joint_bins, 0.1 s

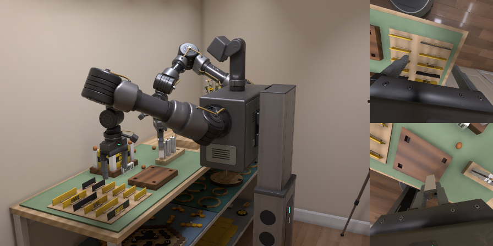R joints 121 5 -115 113 -59 21 -23, 438 -53 175, 0 -1 -100, 65 -76 0, 23. L joints 130 47 -128 130 -68 16 167, 415 325 181, 0 0 -100, 0 100 0, 110. Torso joints 688. Base. Camera -464 1445 727, 44 -86 -25, -89 -45 -2

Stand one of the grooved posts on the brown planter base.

127 116 127 122 133 127 104 0 128 128 128 128 128 128 128 255 128 128 128 128
